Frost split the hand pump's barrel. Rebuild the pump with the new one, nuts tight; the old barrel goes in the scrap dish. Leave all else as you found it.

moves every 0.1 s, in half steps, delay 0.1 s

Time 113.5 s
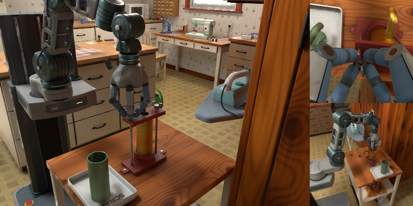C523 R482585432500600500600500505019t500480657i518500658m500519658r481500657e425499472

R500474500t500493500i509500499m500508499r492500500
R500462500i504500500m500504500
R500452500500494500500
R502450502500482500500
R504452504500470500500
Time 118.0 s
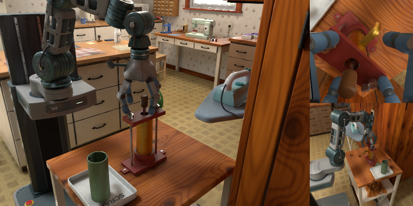C523 R489584446500600500576500566093t500443658i556500658m500555657r444500657e426499476

R524500504m500506500
R538500498
R542500486
R534500468
R516500454m500502500
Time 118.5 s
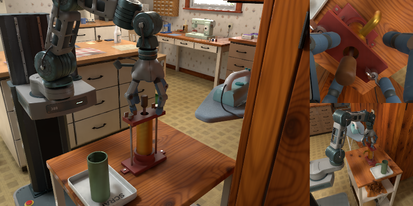C523 R496585445500600500575500566095t500445657i556500658m500559657r444500657e432501475

R496500446
R478500452t500498500m500498500
R460500468t500496501m500496500
R454500488t500495501m500493500
R456500512t500494501m500491500
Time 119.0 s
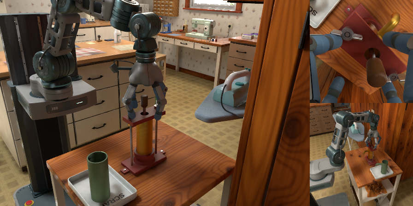C523 R493585436500600500575500566098t500447657i556500658m500564657r444500657e432502471

R468502536m500490500
R486500552t500497500m500493500
R506500552m500496500
R526500542
R540500526m500503500
